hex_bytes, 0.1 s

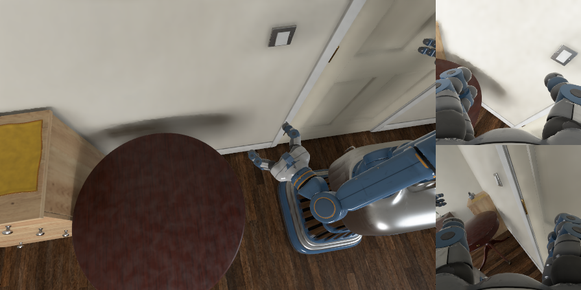R 760 704 618, -97 7 24, 25 43 87, 115, tips 0 -72 116, 15 70 117, -15 70 117. L 153 653 257, -51 25 83, 73 -38 56, 96, tips 0 60 116, 15 -58 118, -15 -58 118. Camera 1890, 0 93 36, 100 0 0

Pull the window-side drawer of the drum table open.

8008008008008008000008008008008008008008008008007BC7BD8AF8277547725618007D580980082B80A80082B80A
